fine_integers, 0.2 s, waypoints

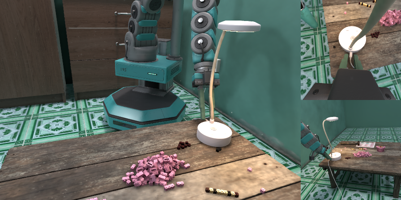R 409 419 36, 49 25 -84, 46 -89 0, 17. Camera 1024 488 338, -84 -37 -39, -41 91 3
40880,41859,3574,-28059,-6803,-8375,1746

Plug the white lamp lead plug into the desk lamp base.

39079,40872,5983,-28074,-6800,-8369,1746
